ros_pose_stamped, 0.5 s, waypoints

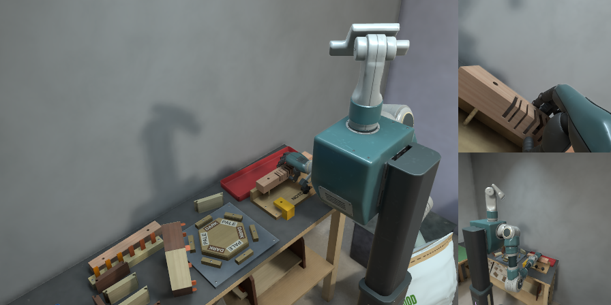R 489 -223 90, 58 -1 -82, 82 1 58, 41, tips 17 11 109, 23 69 127, 3 64 127, -13 79 122, -27 85 109. Base. Camera -408 823 1186, 62 -52 -59, -67 -74 -5
pose: {position: {x: 0.4895, y: -0.2228, z: 0.0904}, orientation: {x: 0.670, y: 0.678, z: 0.210, w: 0.219}}
gripper: {position: 0.0410}
thumb: {thumb_x: 0.0166, thumb_y: 0.0106, thumb_z: 0.1092}
index: {index_x: 0.0231, index_y: 0.0690, index_z: 0.1271}
middle: {middle_x: 0.0028, middle_y: 0.0642, middle_z: 0.1270}
ring: {ring_x: -0.0129, ring_y: 0.0794, ring_z: 0.1216}
little: {little_x: -0.0273, little_y: 0.0852, little_z: 0.1091}
base: {forward: 0.0000, left: 0.0000, turn_left: 0.000}

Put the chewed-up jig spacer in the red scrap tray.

pose: {position: {x: 0.4886, y: -0.2228, z: 0.1124}, orientation: {x: 0.671, y: 0.677, z: 0.211, w: 0.219}}
gripper: {position: 0.0265}
thumb: {thumb_x: 0.0160, thumb_y: 0.0175, thumb_z: 0.1064}
index: {index_x: 0.0215, index_y: 0.0590, index_z: 0.1253}
middle: {middle_x: 0.0037, middle_y: 0.0532, middle_z: 0.1228}
ring: {ring_x: -0.0129, ring_y: 0.0792, ring_z: 0.1215}
little: {little_x: -0.0271, little_y: 0.0860, little_z: 0.1090}
base: {forward: -0.0002, left: 0.0000, turn_left: 0.000}
